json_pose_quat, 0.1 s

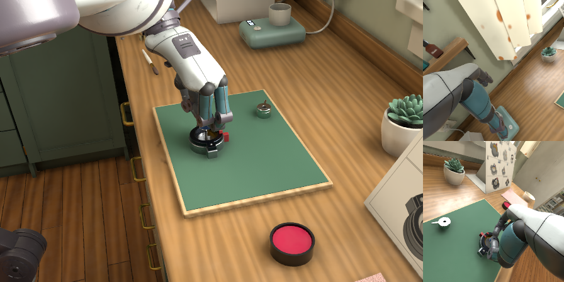R 637 27 54, 2 2 -100, 63 -78 0, 4, tips 24 40 133, 27 74 136, 9 56 79. L 755 415 296, 0 0 -100, -100 0 0, 119, tips 22 14 152, 30 -130 154, 6 -130 154. Camera 724 -636 491, -9 81 -58, 100 9 -4
{"right": {"position": [0.637, 0.027, 0.054], "rotation": [0.006, -0.942, -0.334, -0.015], "gripper": 0.004, "thumb": [0.024, 0.040, 0.133], "index": [0.027, 0.074, 0.136], "middle": [0.009, 0.056, 0.079]}, "left": {"position": [0.755, 0.415, 0.296], "rotation": [0.000, -0.707, 0.707, 0.000], "gripper": 0.119, "thumb": [0.022, 0.014, 0.152], "index": [0.030, -0.130, 0.154], "middle": [0.006, -0.130, 0.154]}}

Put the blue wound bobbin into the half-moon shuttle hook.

{"right": {"position": [0.637, 0.025, 0.051], "gripper": 0.000, "thumb": [0.025, 0.047, 0.130], "index": [0.028, 0.067, 0.132]}}
